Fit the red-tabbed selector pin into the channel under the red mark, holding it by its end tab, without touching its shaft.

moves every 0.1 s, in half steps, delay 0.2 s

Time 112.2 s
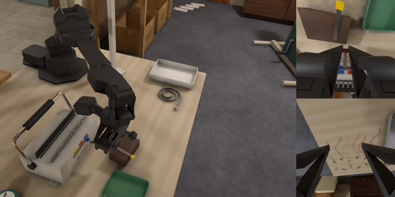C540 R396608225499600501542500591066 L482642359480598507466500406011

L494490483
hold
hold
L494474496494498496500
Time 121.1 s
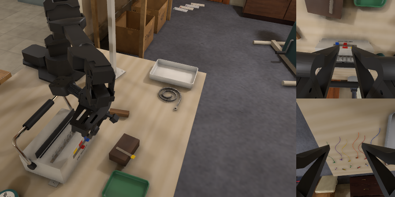C540 R396608225499600501542500591066 L471627359479597508467501405025

done
